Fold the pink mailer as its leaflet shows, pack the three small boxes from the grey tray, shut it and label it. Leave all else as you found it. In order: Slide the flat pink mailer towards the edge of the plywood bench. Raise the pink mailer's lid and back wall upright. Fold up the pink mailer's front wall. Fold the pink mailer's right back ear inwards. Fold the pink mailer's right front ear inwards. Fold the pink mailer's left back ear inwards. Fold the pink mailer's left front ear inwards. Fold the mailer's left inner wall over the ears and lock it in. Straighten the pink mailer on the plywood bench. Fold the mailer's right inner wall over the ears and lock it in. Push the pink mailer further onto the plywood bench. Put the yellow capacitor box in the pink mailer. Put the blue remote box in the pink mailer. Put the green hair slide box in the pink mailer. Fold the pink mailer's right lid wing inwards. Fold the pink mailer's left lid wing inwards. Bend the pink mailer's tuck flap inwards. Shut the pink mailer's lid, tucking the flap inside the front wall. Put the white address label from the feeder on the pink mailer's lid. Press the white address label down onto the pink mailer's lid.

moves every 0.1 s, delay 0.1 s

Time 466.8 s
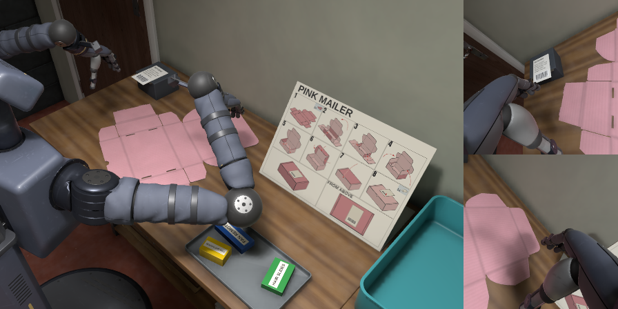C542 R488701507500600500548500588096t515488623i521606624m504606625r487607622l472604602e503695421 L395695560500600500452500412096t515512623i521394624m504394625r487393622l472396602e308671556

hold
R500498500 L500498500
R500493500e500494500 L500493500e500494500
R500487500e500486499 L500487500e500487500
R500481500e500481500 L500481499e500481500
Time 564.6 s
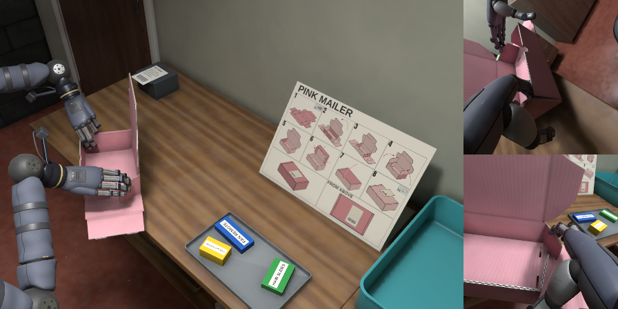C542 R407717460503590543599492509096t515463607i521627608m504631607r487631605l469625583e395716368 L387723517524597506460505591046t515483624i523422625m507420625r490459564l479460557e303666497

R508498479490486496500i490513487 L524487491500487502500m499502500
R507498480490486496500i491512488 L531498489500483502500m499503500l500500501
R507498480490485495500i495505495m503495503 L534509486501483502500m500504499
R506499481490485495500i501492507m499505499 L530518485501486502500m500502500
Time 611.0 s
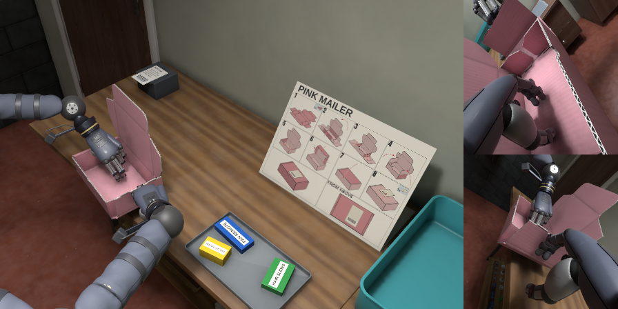C542 R440722443487592536456462581049t515514625i524578625m506578625r490540566l479539560e426679338 L407738495518598512432503573048t515484624i524419626m506423625r490460566l478461560e311674490

R495491523501494493500t500501500i500501500m500499500r500500501l501500500 Lt501496500i499501500m500502499r500500499
R496492523502493494500m500504501r500500501l500500501 Lt501491499i499505499m500504499r500500497l501500497
R496494524504492495500r500500502 Lt501488499i499507500m500506499
R496496525506492495500m500505501 Lr500500497
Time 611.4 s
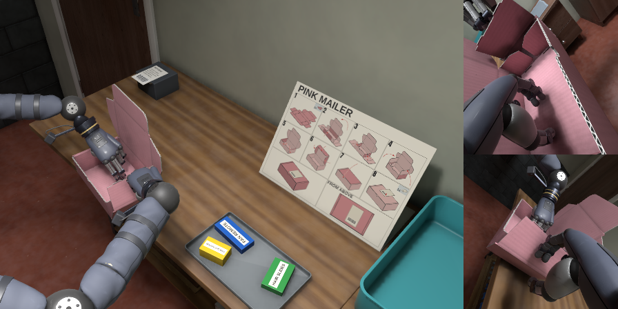C542 R438717452492593537444465575039t515521624i524575625m506575625r490540565l479539559e427679347 L407738495517598512432503573047t514484624i523420625m506425625r490460565l479461559e311674490

R494498523508494497500t500498500e498504517 Lt501494500m500501500r500500497l501500498
R491501521509497500500m500501500 Lt500501500m500498500r500500497l501500498
R493502515507499501500i500501500m500499500 Lt500505501i500503500m500497501r500500497l500500498
Rm500498500 Lt500506501i501502500m500497501r500499498l500499498
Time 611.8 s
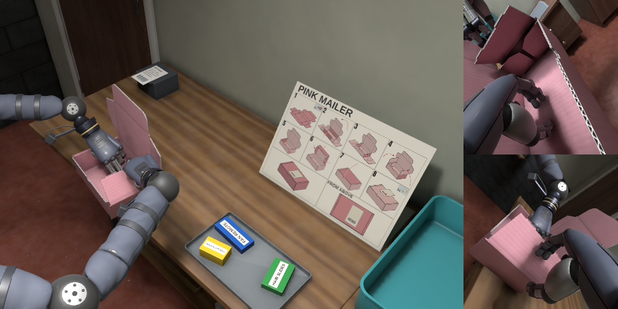C542 R435716462493588547436460566046t515517624i524576625m506579626r490540566l478539560e426681354 L407738494518598511432504573033t515474623i523423625m506428624r490460561l479461556e311674490

R501501502501500500500i500502500 Lt500506501
Li501501500m500498500r500499501l500500501
R501502502 Lt500507501r500499502
R499505506502499500500 Lr500500503l500501503
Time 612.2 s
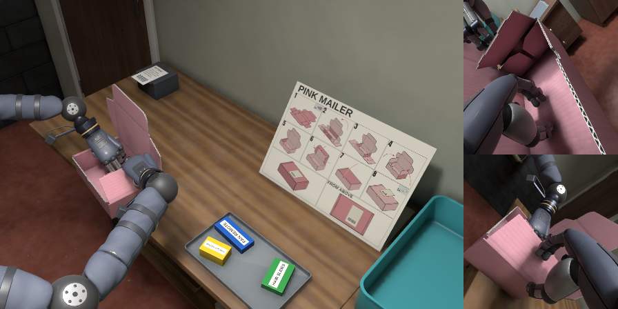C542 R434716464492587549436457564046t515516624i524577625m506577626r490540566l478539560e425682355 L407738494518598512432504573036t515475623i523423625m506425625r490460560l479460554e311674490

R496508510504499501500i500501501 Lm500499500
R493511512503500499500 Li500501500r500500502
R493512513500501495500 Lt500506501l500500501
R493511511495503492500
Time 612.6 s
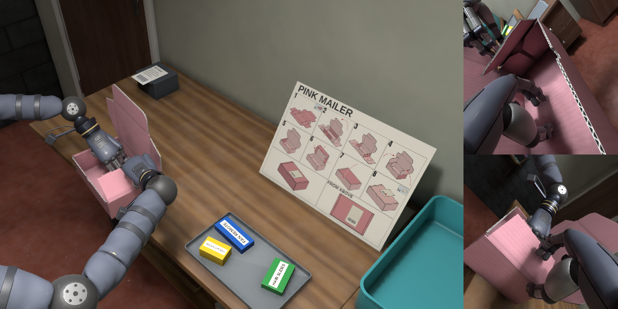C542 R432718467492585553436455562046t515516624i524578626m506577626r490540566l478539560e424685357 L407738494518598512432503573039t515477624i523423625m506423625r490460563l479461557e311674490

R493510508491505490500 Lr500500501
R494510505489505489500 Ll501500501
R495510504489505489500
R497506503493504493500i500500499e505488503
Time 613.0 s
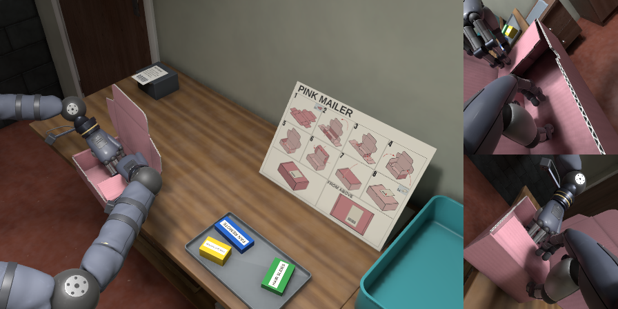C542 R430722470505589545434469569046t515516624i523578626m506577626r490540566l478539560e425682358 L407738494517598512432503573040t515478624i523422625m506423625r490459564l478461558e311674490

Re503493501
hold
R501502501499500500500i501499500
hold
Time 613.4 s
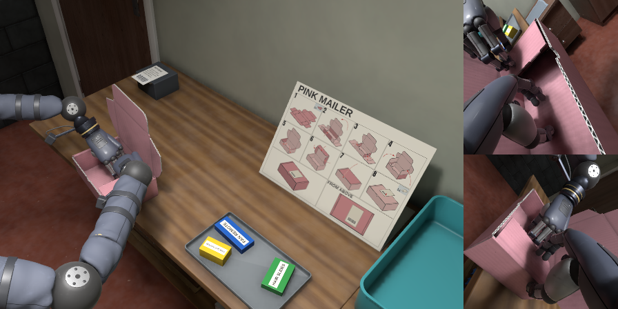C542 R429724470514592537435480574046t515516624i523578625m506577626r490540566l478539560e427678359 L407738495517598513432503573043t514480624i523422625m506423625r490459564l479461558e311674490

hold
R501502501
R500504501499500499500t500505500i500495500m500494500
R497512500494501495500
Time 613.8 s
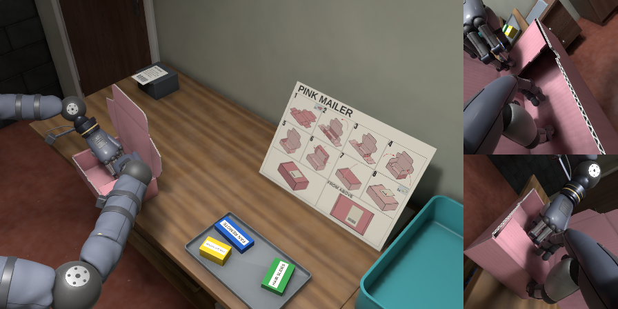C542 R429724470514592537435480574046t515516624i524578625m506577626r490540566l478539560e427678359 L407738495517598513432503573043t514480624i523422625m506423625r490459564l479461558e311674490

R495520499489502491500t500501500m500494500
R495522498486503490500t500499500i500495500m500494500
R497520499486503490500i500501500m500494500
R499516499487503489500t500501500i500501500m500499500
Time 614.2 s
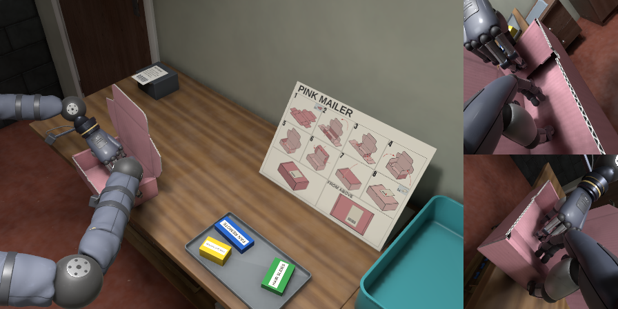C542 R427730468525594524436497577039t515518624i524574625m506570626r490540566l478539560e427676363 L407738495517598513432503573043t514480624i523422625m506423625r490459564l479461558e311674490

R500512498488502490500t501508499i500498500m500498499r500500499l501500499
R501506497492499493500r500500498l501500498
R501503497497497498500
R502500496503495503500t500505499i500496499m500495498r500501498
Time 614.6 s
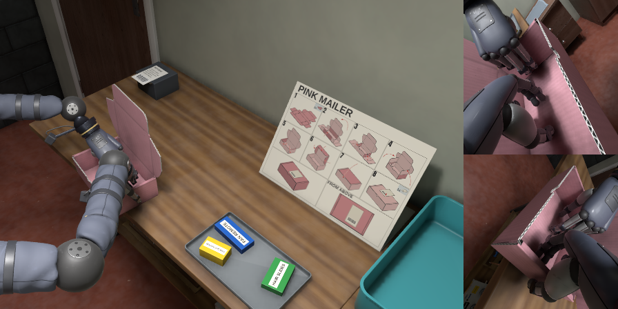C542 R427735467538592508439519577032t515523624i524573625m506569625r490540565l479539559e427674368 L407738495517598512432503573043t514480624i523421625m506423625r490459564l479461558e311674490

R503499494506494507500m500495499
R504498495508495508500t500503500i500496499l500500499
R504498495509495509500t500502500
R505499495510495510500t500502500i500496500m500495499
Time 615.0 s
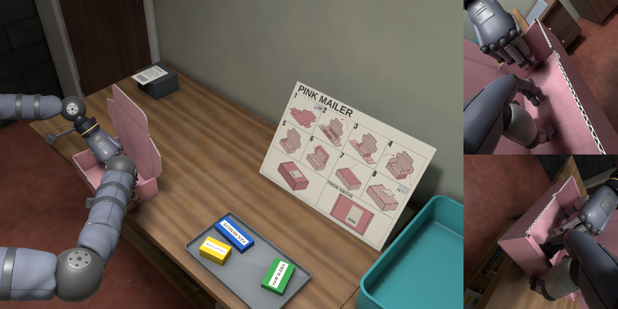C542 R427734465531594518432508573026t516528623i524571625m506567625r490541563l479539558e427675363 L407738495517598513432503573043t514480624i523421625m506423625r490459564l479461558e311674490

R505499495509495510500t500503500i499495500m500494499r500500499
R505500496509496509500t500504499i499494499m500493498l500501499
R505500497508497508500t500506499i499492499m500492498e498508491
R505501498507497506500t500506498i500491498m500491497r500500499e498506494
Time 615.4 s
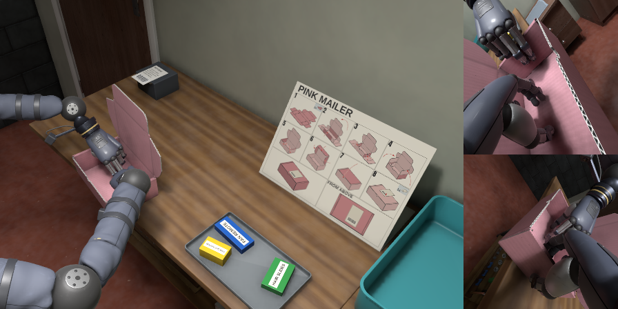C542 R427733464517594530428491568023t516530623i524571626m506567626r490541563l479539557e426680357 L407738495517598512432503573043t514480624i523421625m506423625r490459564l479461558e311674490

R505501498505498504500t500506499
R504500498503499503500t500505499i499491498m499490497
R504500499t500506499i499490498m499490496r500500499l500500499
Rt501507498m499489496
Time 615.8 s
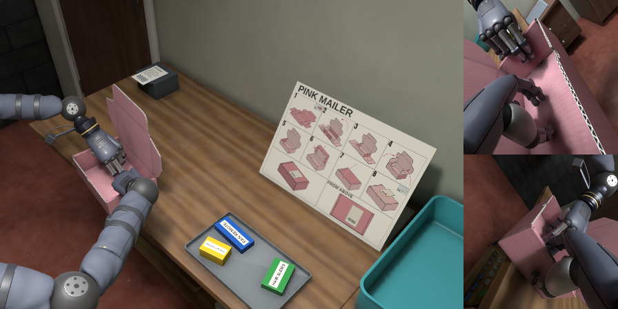C542 R427733464508591539426479564018t516535622i524570626m506566626r490541562l478540556e425682356 L407738495517598512432503573043t514480624i523421625m506423625r490459564l479461558e311674490

Rt501508497i499489497m500489495
Rt501509497
R503501500502500502500t501510497i498488497m500488495r500501499l501500499
R502500501505500504500t501511496
R501500501506500504500t501512496m499487495
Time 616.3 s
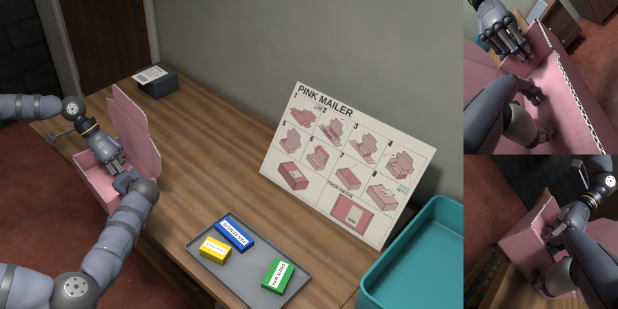C542 R427733464508591540426478564017t516535622i524569626m506565626r490541561l478540555e425683356 L407738495517598512432503573043t514480624i523421625m506423625r490459564l479461558e311674490

R501500502505500504500t501514495i499488497r500500499
R501500502503500503500t502517494i499486496m499486494
Rt502519493m500485494r499500498l500501499
Rt502520492l500501498
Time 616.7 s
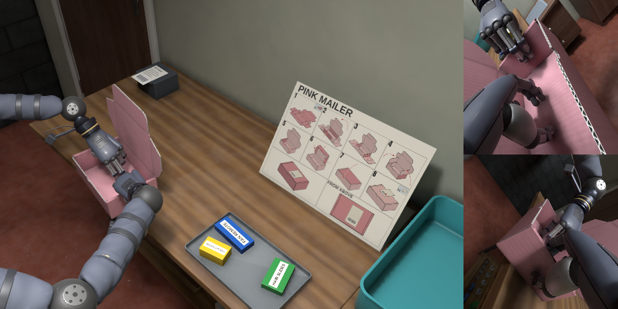C542 R427733464503589546428470562016t516534623i523567625m506563626r490541560l479540554e424686355 L407738494517598513432503573043t514481624i523422625m506423625r490459564l479461558e311674490

Rt502521492i498486496r500501498
Rt502523491m499485493r500501498l500501498
R501501502
Rt501517494i499490497m499489495
Rt500505499i500497500m499497499r500500501l500499501
Rt500499500i500501500m500501500
Rt500498500i500502500m500502500
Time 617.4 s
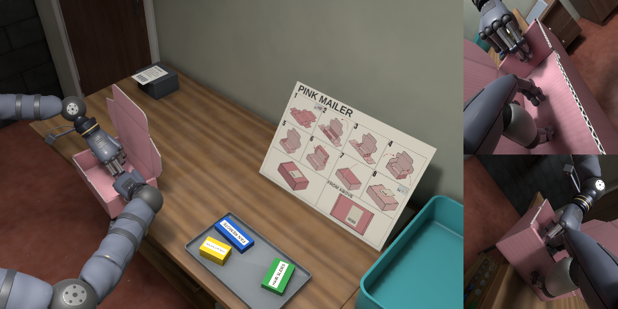C542 R427733464502589546428469562016t516534623i524566626m507563626r490542557l478542552e424686355 L407738495517598513432503573043t514481624i523422625m506423625r490459564l479461558e311674490

Rt500497500i500503500m500503500
Rt499496500i500504499m500505499
R501502501500500500500t498492500i500505499m499508498r500500502l501499502
Rt498490501i500505499m499508498r500501504l501498503
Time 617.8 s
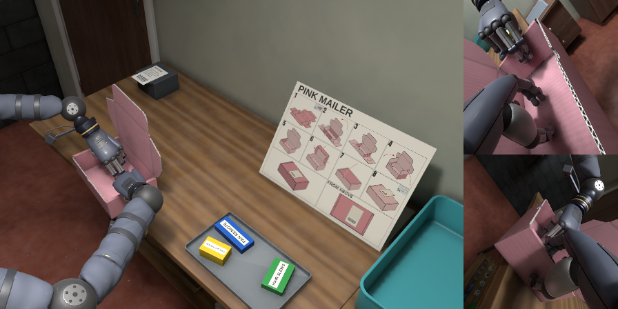C542 R427732464502588547428469562025t517530623i524571626m507568627r490542558l478541553e424686355 L407738495517598513432503573043t514480624i523422625m506423625r490459564l479461558e311674490

Rt499494501m499504499r500498506l501499506
Rm500499500
Ri500499500r500498503
Ri500498500r500500502
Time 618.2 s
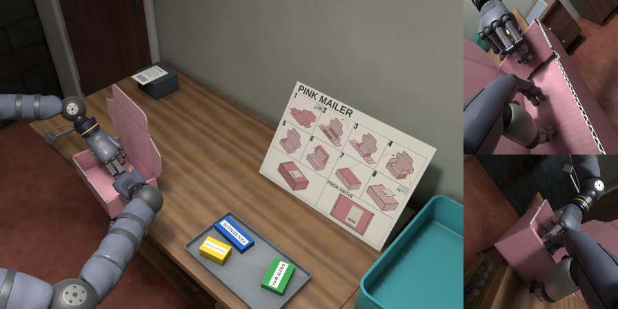C542 R427733464502588547428469562039t515521624i524577625m506574625r490541564l479539558e424686355 L407738495517598513432503573043t514480624i523422625m506423625r490459564l479461558e311674490

Rl500500501
Ri500497500r500500501
Ri500497500m500499500
Ri500496500
hold
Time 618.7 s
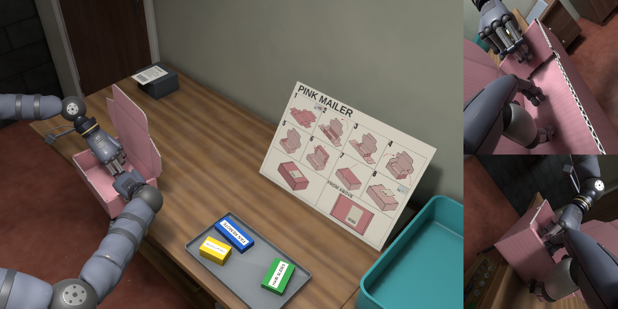C542 R427733464502588547428469562038t515522624i524576625m507572625r490540566l479539560e424686355 L407738495517598513432503573043t514480624i523422625m506423625r490459564l479461558e311674490

Ri500496500
R501501501499500499500
R502501501496500497500
R502501501492500494500i500497500
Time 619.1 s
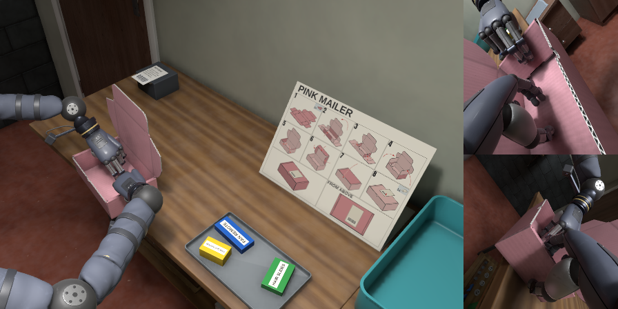C542 R427733464503588547428469562037t515522624i524575625m507572625r490540566l479539560e424685355 L407738495517598513432503573043t514480624i523422625m506423625r490459564l479461558e311674490

R500502502489502492500
R499502505489504490500
R498503507488506490500
R498504507488506491500
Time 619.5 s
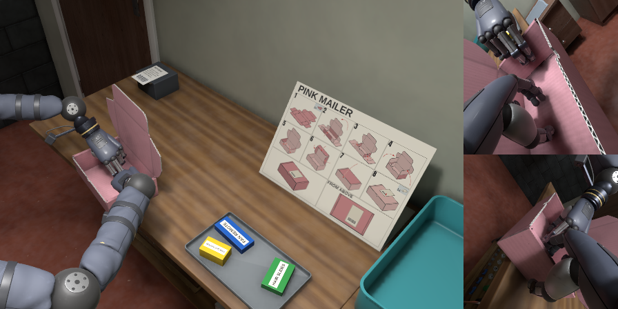C542 R427733464515593534427487567036t515522624i524574626m507572625r490540566l479539560e426680358 L407738495517598513432503573043t514480624i523422625m506423625r490459564l479461558e311674490

R498504507488506491500e504482520
R498504508487507491500e501485522
R499504507488506491500e499489522
R499505506490505492500e498491519
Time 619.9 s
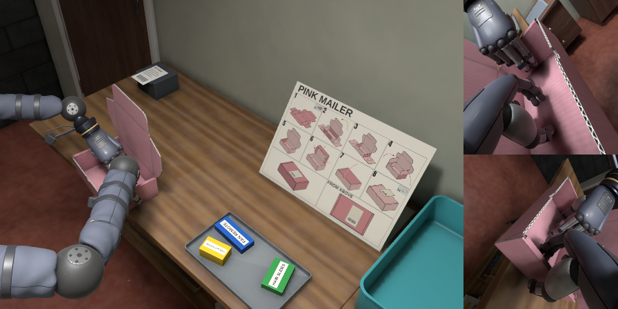C542 R427734466530594514434510574036t515522624i524573626m507572625r490540566l479539560e427673366 L407738495517598513432503573043t514480624i523422625m506423625r490459564l479461558e311674490

R500505504493505493500
R500504503495504495500i500500499
hold
hold
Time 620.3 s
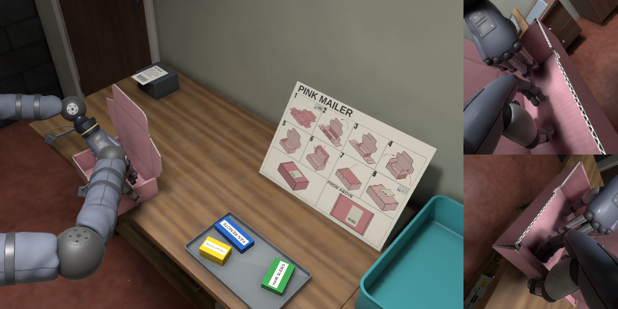C542 R426735467540592501441525577036t515521624i524572625m507572625r490540566l479539560e427670373 L407738495517598513432503573043t514480624i523422625m506423625r490459564l479461558e311674490

Rt500501500
Rt500506499i500498500m500498499r500500499l500500499
R501501502499500500500t501509499i500496500m500496499r500500497l501500497
Rt500504499i500498500m500498499
R501501502t500508499i499495500m500497500r500500497
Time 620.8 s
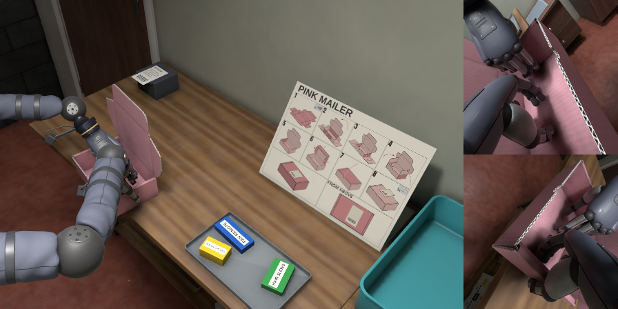C542 R426735467541591500441526577033t515524624i524572625m506570624r490540565l479539559e427670373 L407738495517598513432503573043t514481624i523422625m506423625r490459564l479461558e311674490

R501501501t501515496i499492498m499494498r500500497l500500498
R502501500t501522494i499489498m499491498l500500498
R501501500500499500500t502523493i499489498m499492497r500500497l500500498
R501500500501498501500t502525491i499489497m500491496r500500497l501501498
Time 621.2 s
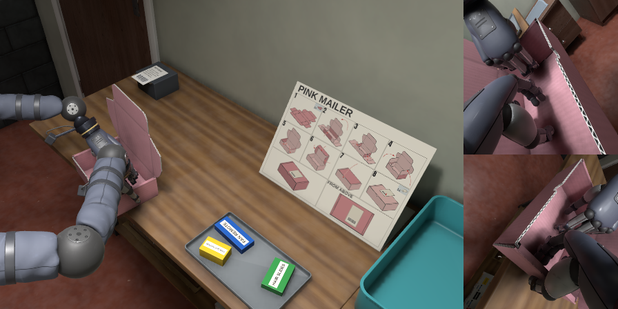C542 R427735467541591500441526577025t516527623i523568624m506566624r490540561l479539556e427670373 L407738495517598513432503573043t514481624i523422625m506423625r490459564l479461558e311674490

R501500499502498502500t502528489i499487496m500489495l501501498
R501499498503497503500t503531487i498485495m500487495r500501498l500501498
R501499498504497504500t503531486i498485495m500487495l500501498
R500498499505496505500t503532485i498482494m499484494r499501498
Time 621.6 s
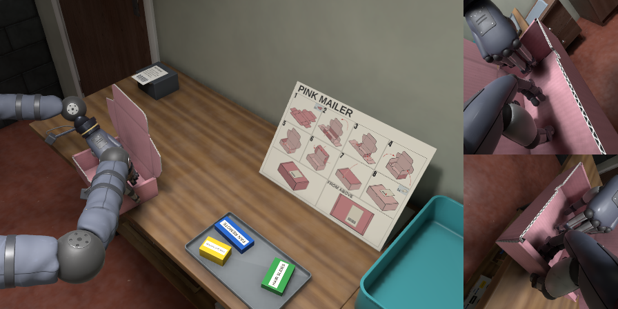C542 R427735466538592504438522576017t516533622i523565624m506563623r490540558l479540553e427671370 L407738495517598513432503573043t514481624i523422625m506423625r490459564l479461558e311674490

R500498498505496506500t503531486i499484495m499485495r499501499l500501499
R501498498506496507500t503531485i499485495r500501499l500501499
R502498497508496508500t503533484i499487496m500489496r500501499
R502498497509496509500t503533483i498487496m500489495
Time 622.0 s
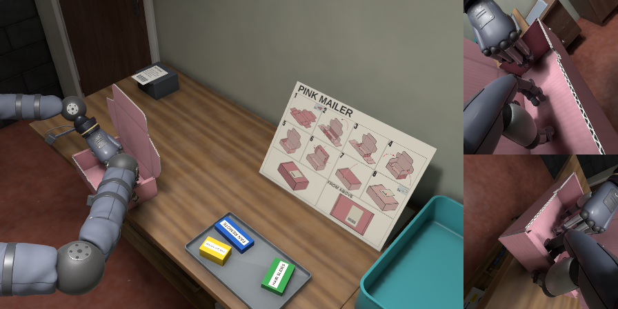C542 R428735465532594512433513574004t516537622i522557622m505555621r490542556l478542551e428673365 L407738495517598512432503573043t514481624i524423625m506423625r490459564l479461558e311674490

R502498496509496510500t503534483i498486495m500488494
R503498496509497510500t503534482i497484494m500486493
R504499497509497509500t503535482
R504499497508497508500m502486492
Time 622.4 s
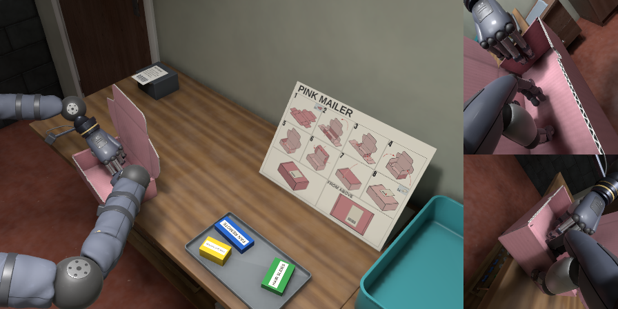C542 R427734464517595527428494569003t516538623i523557624m503555623r490544556l478542551e427677360 L407738495517598512432503573043t514480624i524422625m506423625r490459564l479461558e311674490

R504499497507498508500
R504499498505499506500t502535481i499483492m504486492
R503500499503500504500
R503500499
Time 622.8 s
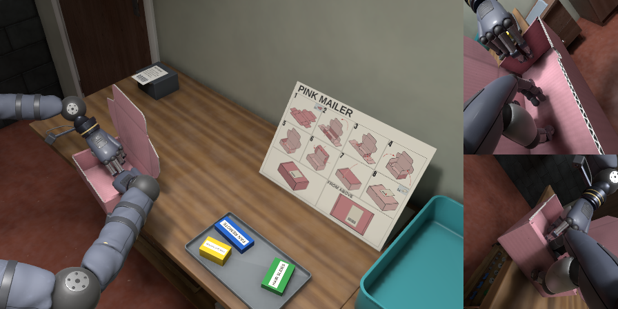C542 R427734464508593536426481565003t516538623i522557625m503555624r490544556l478542551e426681358 L407738495517598512432503573042t514480624i523422625m506423625r490459564l479461558e311674490

Rt501535481i496484492m504485491
Lr500500501
R502500501495501500500t498528486i496487494m504488493 Lt501505501i500499501m500498501
R501501504488503498500t496521491i498491496m502491495 Lt501511501i500492501m500491501l500500501
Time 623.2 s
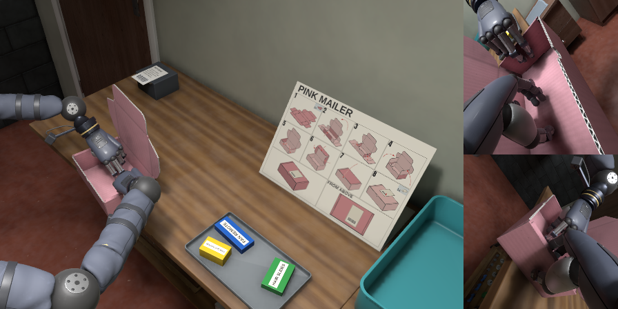C542 R428734464507593537426480565003t517538623i524557625m503555624r490544556l478542551e425682357 L407738495517598512432503573042t514480624i523422625m506423625r490459564l479461558e311674490

R501504505488504498500t495516494i499493497m501494497e504486517 L498500503t501518501i500485501m500485500r500500501
R502508504t494513495i499494498m499497498 L498484503t501519500i500483500m500485499e495487508
R502512502t494511496i500495499 L501469501t500514499i501486499e494480510
R500517498t495510496i500497499m500498499 L501461500t500506499i500495499e494479510
